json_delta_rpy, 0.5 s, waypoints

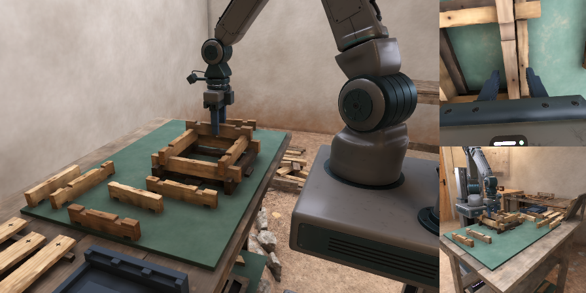R 467 -101 111, -1 1 -100, 6 -100 -1, 44. Base. Camera 88 676 423, 40 -83 -40, -90 -43 -2

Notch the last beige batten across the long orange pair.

{"arm": {"position": {"x": 14.0, "y": -31.4, "z": 44.7}, "rotation": {"roll": 0.0, "pitch": -0.1, "yaw": 0.7}}, "base": {"forward": 0.1, "left": 0.0, "turn_left": 0.0}}
